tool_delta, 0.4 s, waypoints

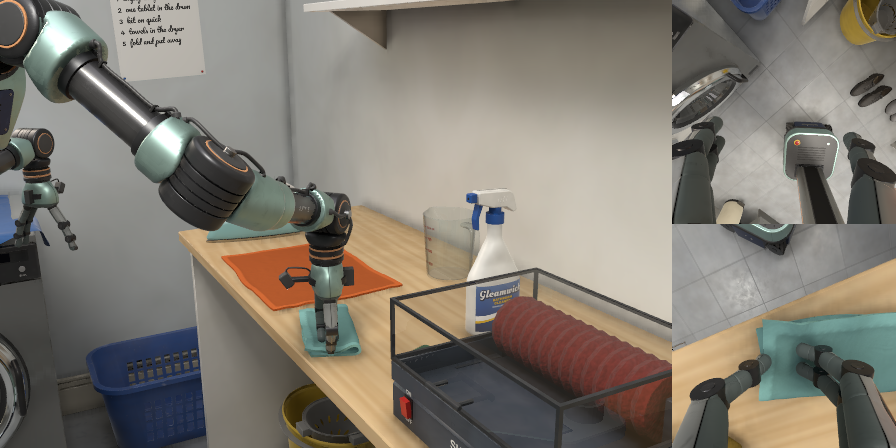R -28 532 1171, 0 100 2, -11 -2 99, 26, tips 0 -22 145, 12 21 146, -12 21 146. L -696 464 1613, 0 100 0, 94 0 -34, 126, tips 0 75 145, 12 -74 147, -12 -74 147. Camera 1352, -1 26 96, 100 3 0

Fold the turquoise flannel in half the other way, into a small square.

R501505503500500500487t500507500i500493500m500493500 L500500500
